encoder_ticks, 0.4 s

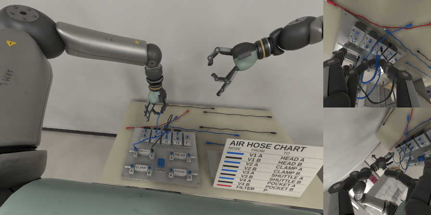R joints 131 61 -115 107 -39 40 -66, 559 -152 1314, 19 76 -62, -59 -41 -69, 31, tips 0 -25 129, 23 102 129, 0 23 130, -23 103 129. L joints 115 19 -118 98 -63 31 -71, 502 56 1083, -16 -11 -98, 49 -87 1, 7, tips 0 14 145, 23 -77 145, 0 -11 146, -23 -78 145. Torso joints 830. Base. Head 6 49. Camera 133 6 1553, 65 7 -76, 10 -99 0
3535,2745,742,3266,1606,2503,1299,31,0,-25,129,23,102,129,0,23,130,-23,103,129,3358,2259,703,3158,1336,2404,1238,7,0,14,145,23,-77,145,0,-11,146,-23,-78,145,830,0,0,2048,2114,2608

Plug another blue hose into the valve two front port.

3535,2746,742,3266,1605,2504,1298,30,0,-25,128,23,102,129,0,23,130,-23,102,129,3255,2412,706,3191,1387,2424,1298,0,0,7,142,23,-78,145,0,1,141,-23,-77,145,830,0,0,2048,2115,2606
